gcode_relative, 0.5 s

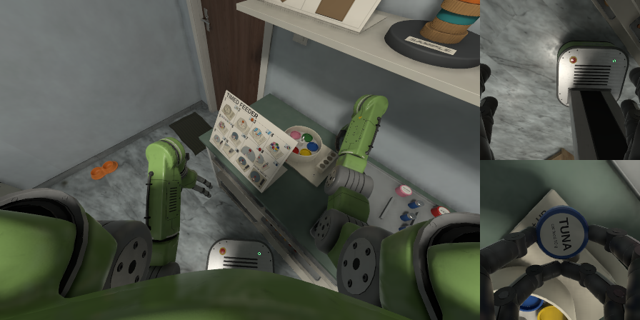R 581 -460 104, 1 -14 -99, -100 -5 0, 43, tips 18 -27 147, 18 32 147, -18 6 140, -18 -5 141. L 325 212 129, 0 0 -100, 0 -100 0, 126, tips 18 74 147, 18 -74 147, -18 -74 147, -18 74 147. Base. Camera 101 3 731, 53 3 -85, 6 -100 0

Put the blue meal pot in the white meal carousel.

T1 G91 G1 X44.7 Y95.7 Z10.9 A-0.1 B0.1 C-13.6 S28.2
T2 G91 G1 X0.0 Y0.3 Z-0.1
